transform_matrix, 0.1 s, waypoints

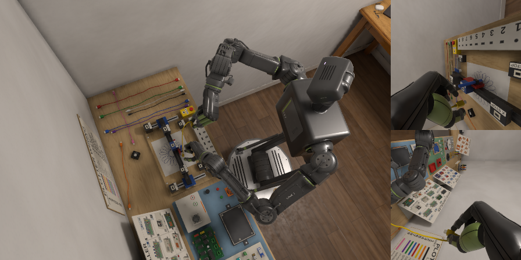R 551 28 525, 74 20 -64, -25 97 0, 2, tips 16 33 125, 16 56 127, 7 45 65, -10 42 58, -22 41 53. L 581 30 165, 70 -6 -71, 20 97 12, 16, tips 15 -25 124, 15 -68 125, 6 -43 74, -10 -40 66, -22 -39 60. Base. Camera 645 416 1424, -9 -37 -92, -98 17 3
right matrix: -0.619 -0.253 0.743 0.551 -0.159 0.967 0.196 0.028 -0.769 0.003 -0.640 0.525; gripper: 0.002; thumb: 0.016 0.033 0.125; index: 0.016 0.056 0.127; middle: 0.007 0.045 0.065; ring: -0.010 0.042 0.058; little: -0.022 0.041 0.053
left matrix: -0.684 0.202 0.701 0.581 0.225 0.973 -0.061 0.030 -0.694 0.115 -0.710 0.165; gripper: 0.016; thumb: 0.015 -0.025 0.124; index: 0.015 -0.068 0.125; middle: 0.006 -0.043 0.074; ring: -0.010 -0.040 0.066; little: -0.022 -0.039 0.060
base: 0.000 0.000 0.000

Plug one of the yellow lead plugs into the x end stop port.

right matrix: -0.617 -0.247 0.747 0.550 -0.157 0.969 0.191 0.027 -0.771 0.001 -0.636 0.525; gripper: 0.000; thumb: 0.016 0.043 0.122; index: 0.018 0.046 0.124; middle: 0.007 0.045 0.064; little: -0.021 0.041 0.053
left matrix: -0.675 0.218 0.705 0.590 0.271 0.962 -0.038 0.027 -0.687 0.166 -0.708 0.163; ring: -0.010 -0.040 0.067; little: -0.021 -0.039 0.060
base: 0.001 0.000 0.000
